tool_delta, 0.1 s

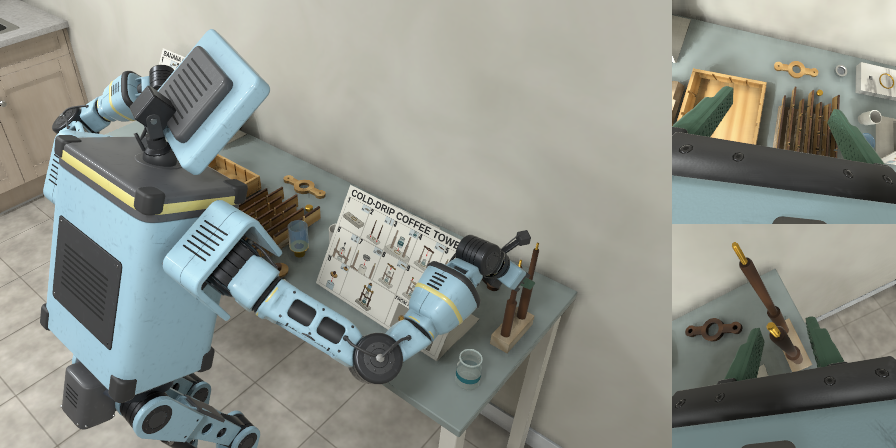R 403 982 1053, 62 68 40, 54 0 -84, 50. L -377 839 1621, 49 72 49, 72 0 -70, 110. Base. Camera 1207, -2 61 79, 100 3 0

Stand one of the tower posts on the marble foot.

R500500500499500501460 L500500500 B500500500
